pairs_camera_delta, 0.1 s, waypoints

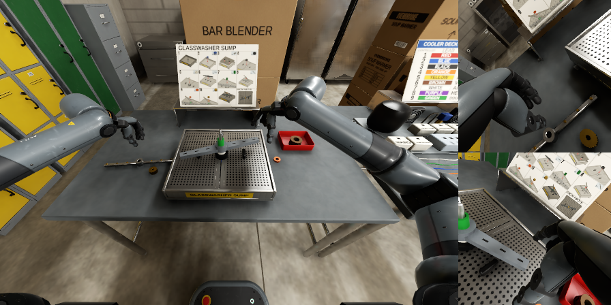R 131 -86 608, -19 74 64, -33 -66 67, 71, tips 17 -13 122, 29 105 123, 6 44 75, -13 40 67. L -377 -51 626, 0 70 71, -4 71 -70, 23, tips 17 -27 124, 25 -66 125, 6 -68 125, -13 -40 65. Base. Head 0 45. Camera 554, 0 -71 -71

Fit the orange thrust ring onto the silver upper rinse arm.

R: position x=+0 y=+0 z=+0 grip=+1 thumb thumb_x=+0 thumb_y=+0 thumb_z=+0 index index_x=+0 index_y=+0 index_z=+0 middle middle_x=+0 middle_y=+0 middle_z=+0 ring ring_x=+0 ring_y=+0 ring_z=+0 | L: position x=-26 y=+27 z=+26 rotation rx=+0.0 ry=-2.5 rz=-2.5 grip=+19 thumb thumb_x=+0 thumb_y=+10 thumb_z=-1 index index_x=+0 index_y=-10 index_z=-1 middle middle_x=+0 middle_y=-9 middle_z=-1 ring ring_x=+0 ring_y=+0 ring_z=+1 | base forward=+0 left=+0 turn_left=+0.0 | head pan=+0.1 tilt=-0.1
